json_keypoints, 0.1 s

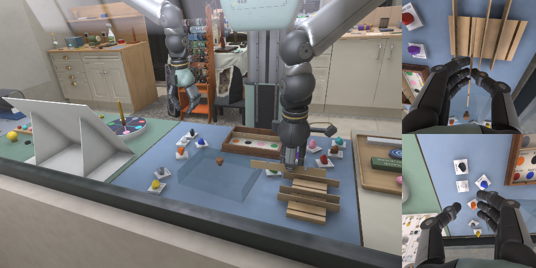R 371 -216 962, 1 -1 -100, 0 100 -1, 30, tips 0 -24 145, 23 23 147, 0 23 147, -23 23 147. L 535 190 890, -10 0 -99, 99 -1 -10, 0, tips 0 11 144, 23 -5 146, 0 -4 146, -23 -4 146. Base. Camera 1168 245 1310, -80 -40 -45, -41 91 -9
{"right": {"points": [369.8, -215.2, 1082.4, 370.7, -240.8, 962.5, 370.7, -190.8, 962.3], "thumb": [0.0, -24.5, 144.7], "index": [23.0, 23.2, 146.5], "middle": [0.0, 23.2, 146.5], "ring": [-23.0, 23.2, 146.5]}, "left": {"points": [546.7, 190.8, 1008.9, 544.5, 190.3, 888.5, 524.6, 190.4, 890.5], "thumb": [0.0, 11.2, 143.6], "index": [23.0, -4.9, 146.3], "middle": [0.0, -4.3, 146.3], "ring": [-23.0, -4.1, 146.0]}, "base": [0.0, 0.0, 0.000]}

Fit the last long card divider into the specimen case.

{"right": {"points": [370.0, -215.3, 1082.4, 371.0, -241.1, 962.5, 370.9, -190.8, 962.3], "thumb": [0.0, -24.3, 144.8], "index": [23.0, 23.3, 146.5], "middle": [0.0, 23.3, 146.5], "ring": [-23.0, 23.3, 146.5]}, "left": {"points": [503.2, 160.2, 1009.1, 500.9, 159.8, 888.7, 481.0, 160.1, 890.8], "thumb": [0.0, -0.8, 138.4], "index": [23.0, 1.5, 143.6], "middle": [0.0, 3.4, 143.1], "ring": [-23.0, 2.9, 143.0]}, "base": [-0.1, 0.0, 0.000]}
